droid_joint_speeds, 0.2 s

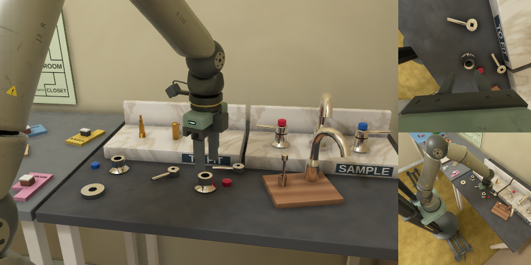R joints 20 25 -6 110 4 46 -99, 469 -200 84, -1 0 -100, 95 -32 -1, 48. Torso joints 474. Base. Camera -247 -346 460, 90 20 -39, 21 -98 -3

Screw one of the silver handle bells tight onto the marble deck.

[-0.07, 0.23, 0.08, -0.10, -0.05, -0.16, -0.05, 0.57, 0.000, 0.000, 0.000, 0.00]
